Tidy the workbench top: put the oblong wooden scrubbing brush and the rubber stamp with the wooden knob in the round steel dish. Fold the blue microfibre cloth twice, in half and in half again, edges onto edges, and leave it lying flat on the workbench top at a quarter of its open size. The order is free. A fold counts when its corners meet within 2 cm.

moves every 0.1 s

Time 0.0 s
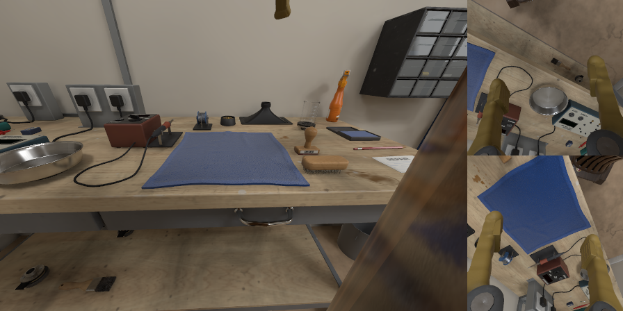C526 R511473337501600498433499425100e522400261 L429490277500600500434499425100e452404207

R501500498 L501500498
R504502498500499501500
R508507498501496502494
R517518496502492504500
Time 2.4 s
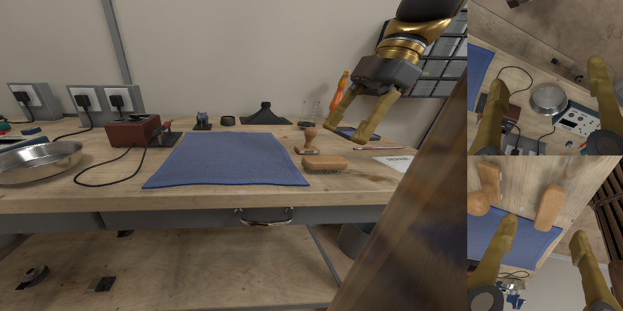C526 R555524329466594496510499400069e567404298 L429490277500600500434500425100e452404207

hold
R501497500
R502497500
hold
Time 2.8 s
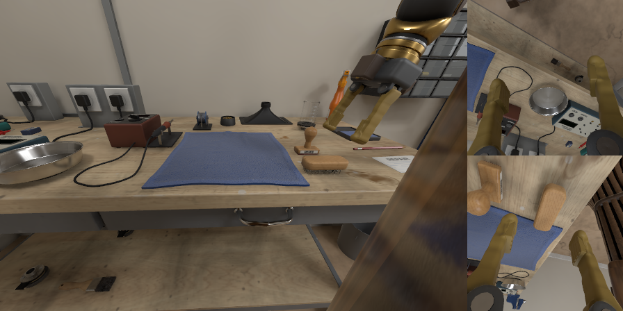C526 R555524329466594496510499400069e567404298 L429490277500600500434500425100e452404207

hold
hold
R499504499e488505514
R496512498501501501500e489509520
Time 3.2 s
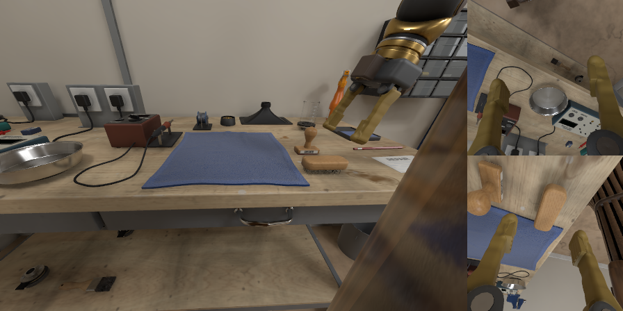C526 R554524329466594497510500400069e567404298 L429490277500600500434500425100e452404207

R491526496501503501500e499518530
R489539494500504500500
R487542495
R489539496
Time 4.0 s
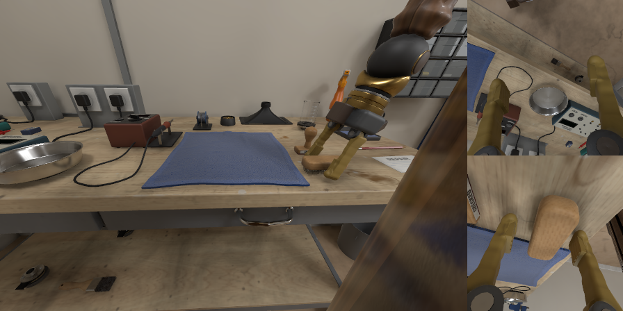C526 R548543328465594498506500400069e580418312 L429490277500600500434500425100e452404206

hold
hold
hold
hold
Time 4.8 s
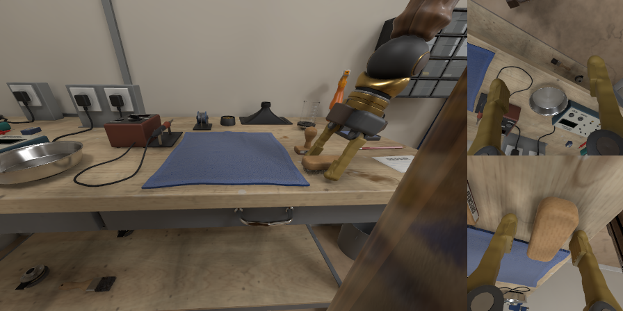C526 R548544328465594498506500400069e581418312 L429490277500600500434500425100e452404207

R503500498
hold
hold
hold
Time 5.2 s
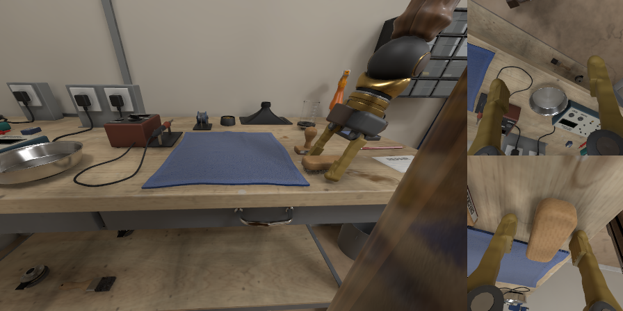C526 R548544327465594498506500400069e582419312 L429490277500600500434500425100e452404207

R502499499501501500460
R502499499501501500460
R502499500501500500460
R500497502501500501460
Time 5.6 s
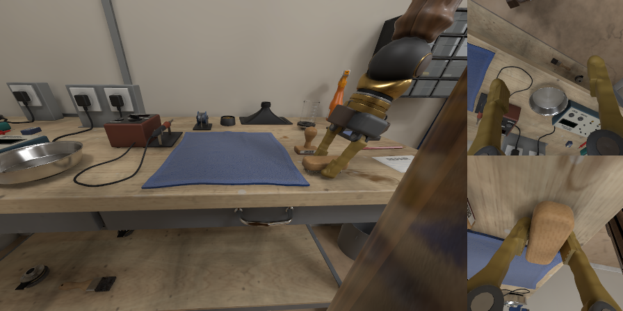C526 R548544327466594498506500400033e582419312 L429490277500600500434500425100e452404207

R500497502501500501466
hold
R501497500
R500491499
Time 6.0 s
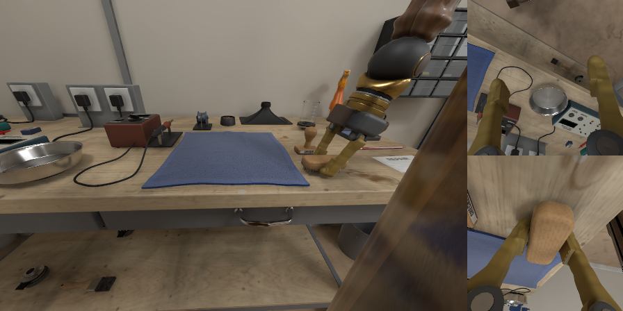C526 R548544327466594498505500400032e582419312 L429490277500600500434500425100e452404207

R497482499
R492467499
R487453500501501499500
R477447500500502498500
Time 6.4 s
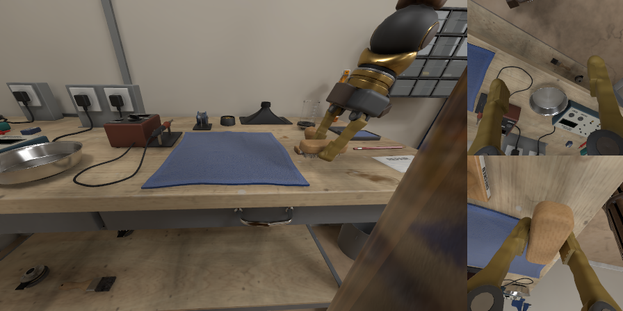C526 R544532328466594499505501400032e574410306 L429490277500600499434499425100e452404207

R468449500499504495500
R455459502498507493500
R446470504498509492500e396491471
R440482505498511491500
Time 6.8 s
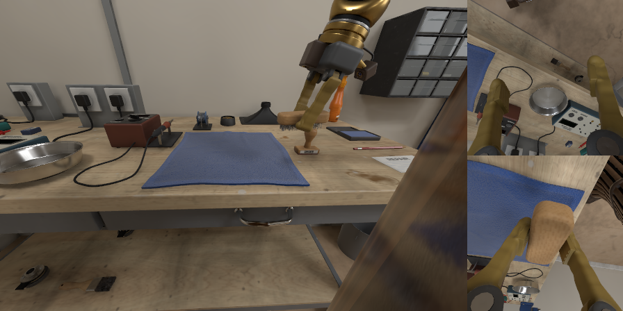C526 R529519329474597500496499400032e546399291 L429490277500600500434499425100e452404207

R437490506498512490500
R435496506498512490500
R434498506498512491500
R433499505499512492500e434531483
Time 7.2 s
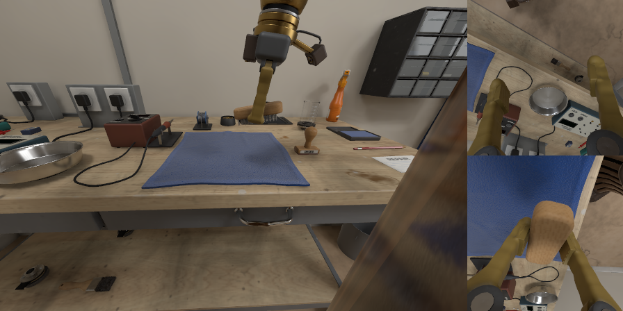C526 R507517331487599501482499402032e517404279 L429490277500600500434499425100e452404207

R433499504499511493500e452527491
R433498502499510495500e466523500
R433498501500508497500e472521507
R432498499501507499500e477520512
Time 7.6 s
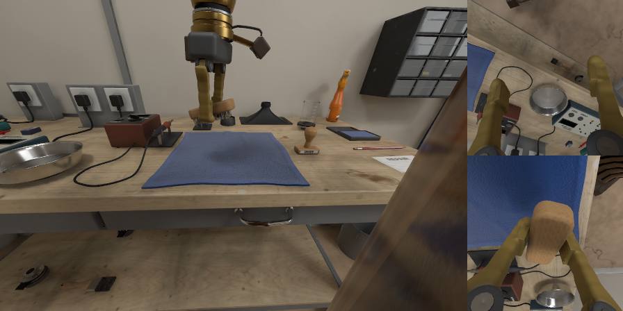C526 R485517331494600501472499404032e505410273 L429490277500600500434500425100e452404207

R432499498501506500500e479520517
R432499497501506502500e482521521
R432499496502505503500e482522524
R432499495502504505500e483523526
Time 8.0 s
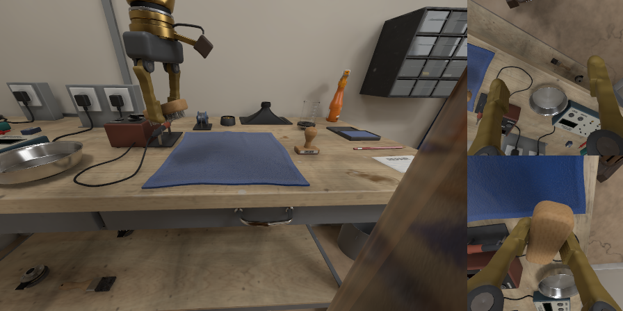C526 R462518330494600503466501406032e501413275 L429490277500600500434499425100e452404207

R432499493503503507500e483524527
R432499492503502508500e483526529
R432499491503501509500e482529529
R432499491504500510500e480532529
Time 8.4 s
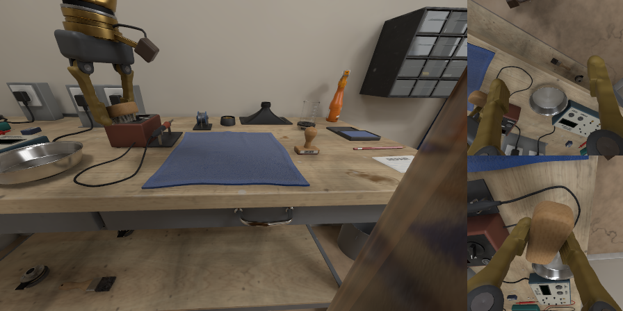C526 R438518327487599506464501407032e497418280 L429490277500600500434500425100e452404207

R432499491504500511500e478536527
R433499491504500511500e475541524
R433500491504500510500e472547522
R434503491503500510500e470555521
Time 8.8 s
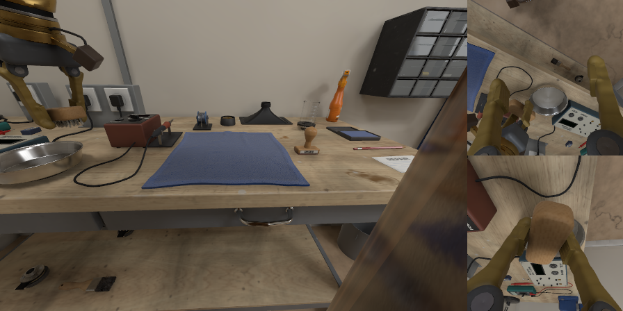C526 R415519323477597510465501406032e492426285 L429490277500600500434500425100e452404207

R436507491503500509500e468563519
R444517493503501508500e469570517
R455524495503501507500e470573516
R471525498e478566515
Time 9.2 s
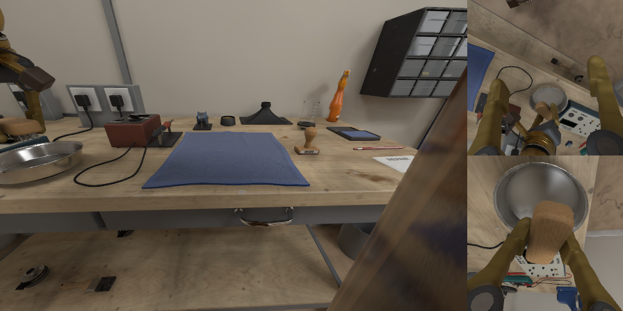C526 R396525320470595512464501407032e483441288 L429490277500600500434500425100e452404207

R485520500501500503500
R496511501
R501505500
hold
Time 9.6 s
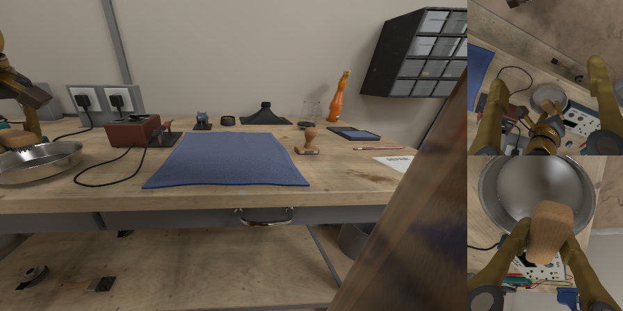C526 R393530320469594512464500407032e481449289 L429490277500600500434500425100e452404207

hold
hold
hold
hold
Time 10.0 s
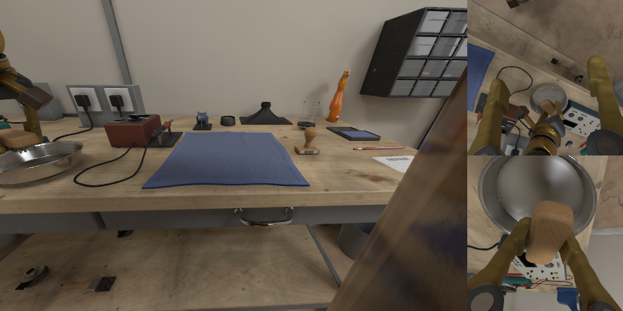C526 R393530320469594512464500407032e481449289 L429490277500600500434500425100e452404207

R504498498
R503498499
hold
R504498498
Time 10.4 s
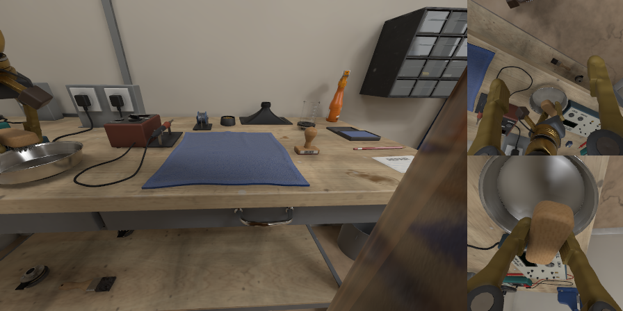C526 R392530321469594513464500407032e480450289 L429490277500600500434500425100e452404207

hold
hold
hold
R504504497
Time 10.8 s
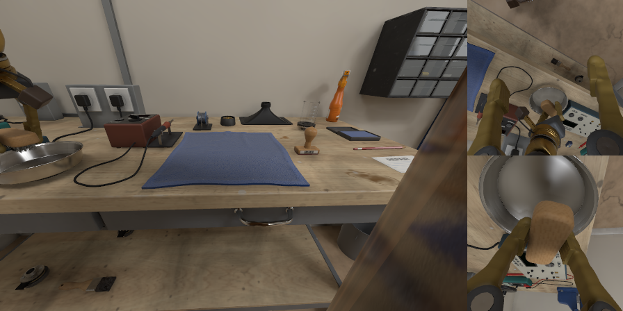C526 R392529321469594513464500407032e481449289 L429490277500600500434500425100e452404207

R504511497
R504521496
R503526495
R503524495500499501500
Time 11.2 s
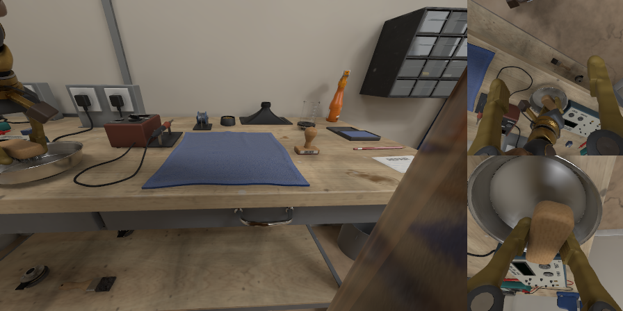C526 R392537320469594512464500407032e479453290 L429490277500600500434500425100e452404207

R504518496
hold
R505503497500500500516
hold
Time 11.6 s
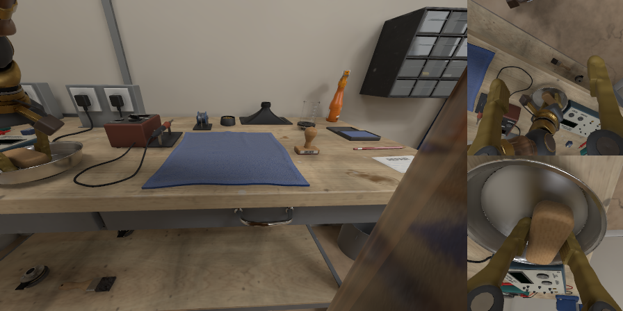C526 R392540320468594512465500406037e479456290 L429490277500600500434500425100e452404207

hold
R505499497
hold
hold
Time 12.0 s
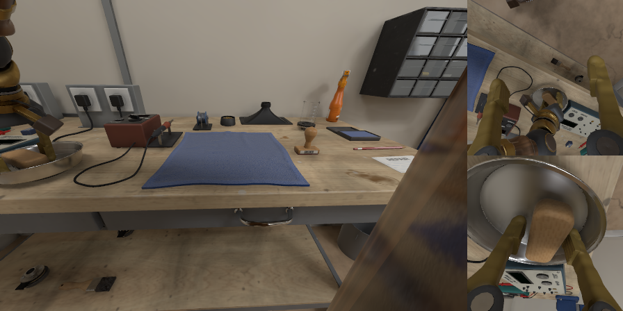C526 R392541320468594512465500406048e479457290 L429490277500600500434500425100e452404207

hold
R505491497
R506482497
R507465497500500501500
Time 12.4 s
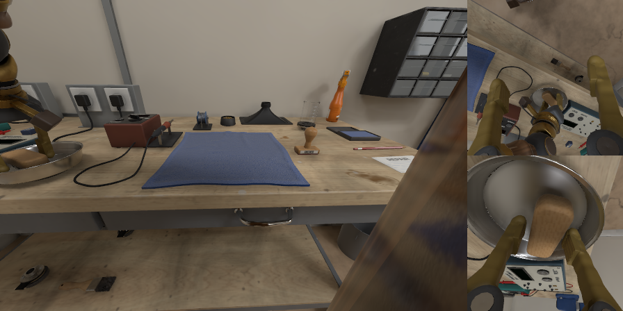C526 R392537320468594512465500406048e479455290 L429490277500600500434500425100e452404207

R510453496
R518445498500499501500
R529446501500498500500
R544458506500497500500
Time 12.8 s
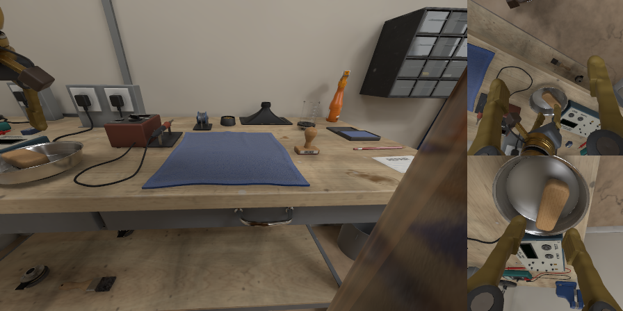C526 R398520320467594512466500406048e484440289 L429490277500600500434500425100e452404207

R556473509500496500503
R564487511500494500500 L502499499
R566495511500494500504
R567499512500494500500
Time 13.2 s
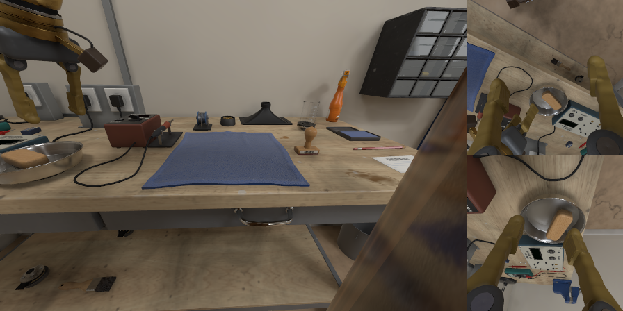C526 R415516324466593511471500404053e498423293 L429490277500600500434500425100e452404207

R568500512500494499500
R568500512500494499500
R568500512500494499500
R568500512500494500500
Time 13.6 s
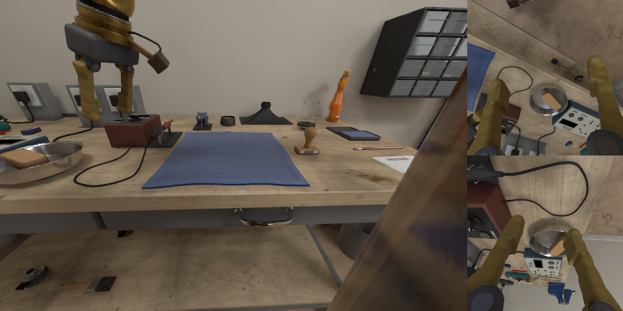C526 R437516329465593508477500403053e514414300 L429490277500600500434500425100e452404207

R568500512500494500504
R568500512500495499500
R568500512500495499500
R568500512500495499500
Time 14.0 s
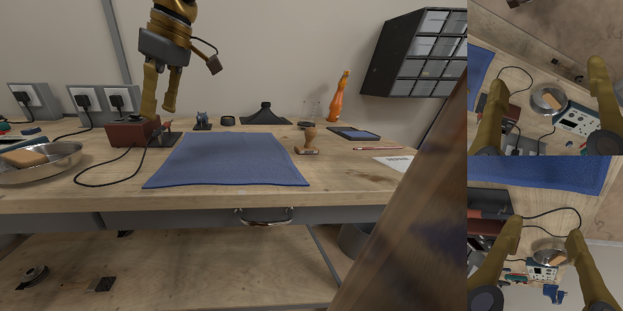C526 R460516333465593506483500401057e532410306 L429490277500600500434500425100e452404207

R568500513500494499503
R568500513500494499500
R568500513501494499500
R568500513501495499500
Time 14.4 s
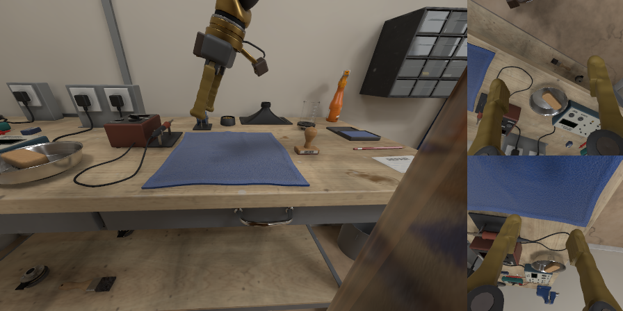C526 R482516338464593503490500400060e553410310 L429490277500600500434500425100e452404207

R568500513501495499500
R563500512500495499500
R557501510500495498503e526509502
R554501510500496498504e497494493
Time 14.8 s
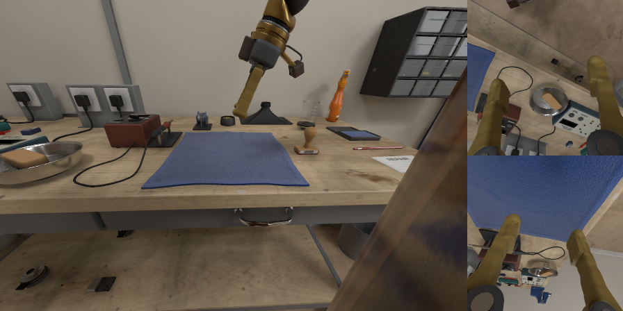C526 R502516342464593501497500400062e573413310 L429490277500600500434500425100e452404207

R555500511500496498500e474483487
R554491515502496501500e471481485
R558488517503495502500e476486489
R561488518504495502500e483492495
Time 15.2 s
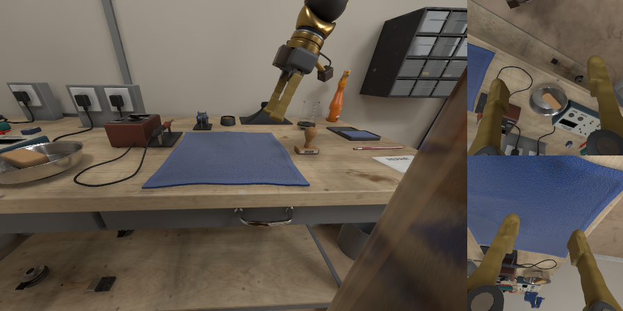C526 R524519346466594497502497400064e569408304 L429490277500600500434500425100e452404207

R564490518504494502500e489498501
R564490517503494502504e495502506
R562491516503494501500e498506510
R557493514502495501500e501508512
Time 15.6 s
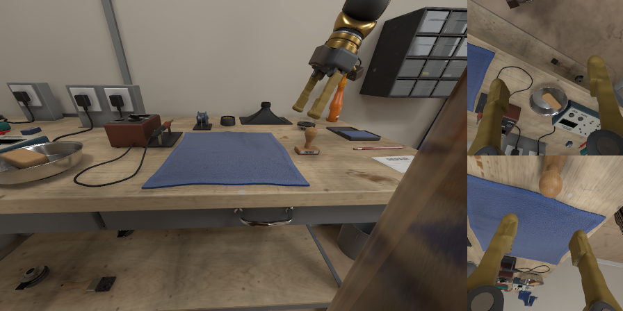C526 R545518351466594496509499400068e570407302 L429490277500600500434500425100e452404207

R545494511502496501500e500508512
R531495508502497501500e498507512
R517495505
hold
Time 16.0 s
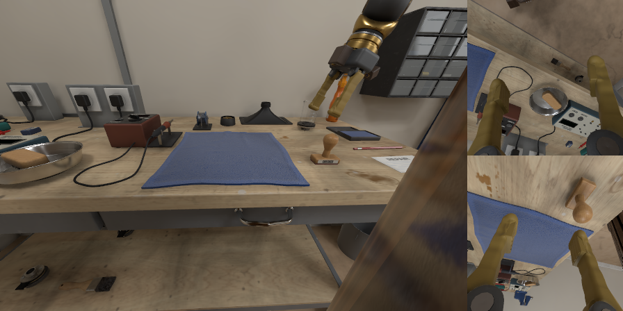C526 R555517353465594495512499401068e572408304 L429490277500600500434500425100e452404207

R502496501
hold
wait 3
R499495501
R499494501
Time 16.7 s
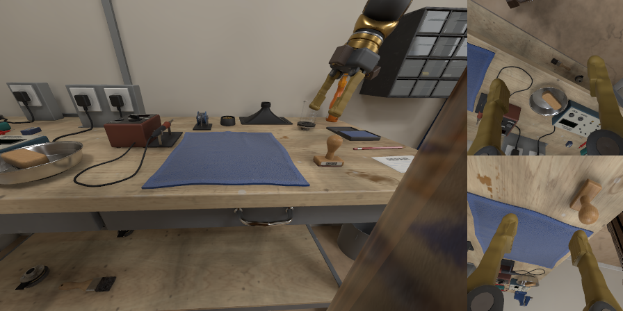C526 R555517354466594496512500401068e572408304 L429490277500600500434500425100e452404207

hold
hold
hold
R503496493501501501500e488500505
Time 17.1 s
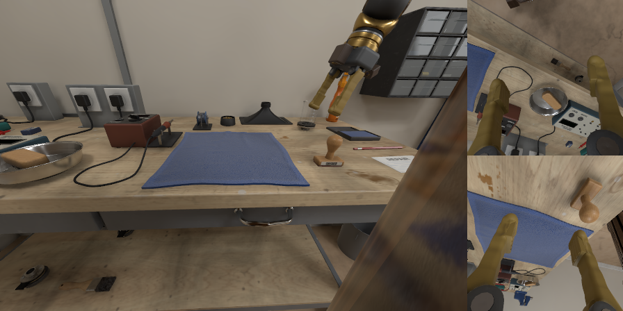C526 R555517354466594496512500401068e572408303 L429490277500600500434500425100e452404207

R507495484501502501500e484496500
R513494469501505500500e477490493
R517494459501506500500e474487488
R517494460501506500500e474488489
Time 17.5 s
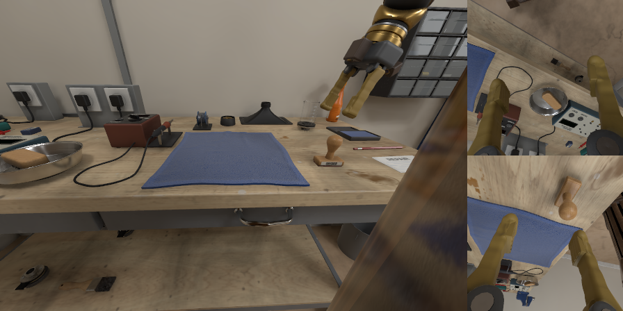C526 R559516345466594497507500400068e568405299 L429490277500600500434499425100e452404207

R514495469501505500500e478493494
R508496483e484497500
R504497492e487500505
Re490502508
